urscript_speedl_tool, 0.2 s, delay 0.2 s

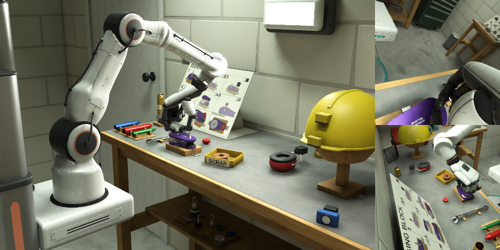R -41 472 1621, 0 100 -1, -97 0 23, 0, tips 25 50 154, 26 83 157, 9 61 93, -14 58 83, -30 58 75. Base. Camera 533, 0 26 96, 100 1 0

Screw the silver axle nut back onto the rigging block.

speedl(in_tool([0.000, -0.005, 0.000, 0.00, 0.00, 1.87]), a=5)
rq_move(255)
set_thumb([0.000, 0.000, 0.000])
set_index([0.000, 0.000, 0.000])
set_middle([0.000, 0.006, -0.007])
set_ring([-0.002, 0.005, -0.005])
set_little([-0.001, 0.003, -0.005])
set_base([0.000, 0.000, 0.00])
